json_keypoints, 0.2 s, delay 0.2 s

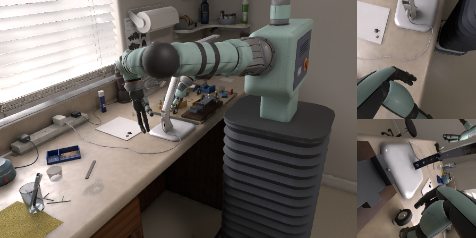R 446 10 51, 38 -1 -93, 2 100 0, 29, tips 13 10 105, 12 68 106, 5 36 62. L 300 399 171, -71 41 -57, -49 29 82, 81, tips 13 10 103, 18 -89 104, 3 -90 105. Base. Camera -273 1112 612, 49 -76 -43, -85 -52 -4
{"right": {"points": [400.3, 11.3, 161.7, 445.1, -14.2, 50.6, 446.0, 35.0, 50.6], "thumb": [12.7, 10.4, 104.9], "index": [12.4, 68.3, 105.6], "middle": [5.4, 36.2, 62.4]}, "left": {"points": [385.4, 349.7, 239.4, 275.1, 413.3, 212.3, 324.6, 384.3, 129.7], "thumb": [12.7, 10.3, 103.3], "index": [17.8, -89.0, 104.3], "middle": [3.4, -89.5, 105.2]}, "base": [0.0, 0.0, 0.000]}

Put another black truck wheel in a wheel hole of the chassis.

{"right": {"points": [399.9, 11.6, 143.8, 445.1, -14.2, 32.9, 446.0, 35.4, 32.8], "thumb": [12.7, 10.6, 104.9], "index": [12.4, 68.0, 105.6], "middle": [5.4, 36.4, 61.9]}, "left": {"points": [385.3, 349.4, 239.4, 275.1, 413.1, 212.4, 324.5, 384.2, 129.7]}, "base": [0.1, -0.1, 0.000]}
